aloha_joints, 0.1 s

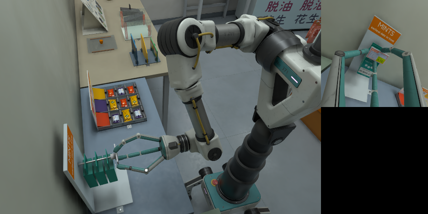R joints 112 -16 -142 115 -155 105 63, 598 34 234, 100 2 -1, 2 -100 1, 44, tips 0 -27 199, 25 15 200, -25 15 200. Torso joints 400. Camera 560 419 886, -17 -65 -74, -97 24 1
[1.946, -0.273, -2.474, 2.016, -2.714, 1.840, 1.100, 0.25, 0.000, -0.027, 0.199, 0.025, 0.015, 0.200, -0.025, 0.015, 0.200, 0.400]

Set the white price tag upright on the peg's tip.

[1.947, -0.271, -2.476, 2.010, -2.717, 1.832, 1.098, 0.26, 0.000, -0.028, 0.199, 0.026, 0.016, 0.200, -0.026, 0.015, 0.199, 0.400]
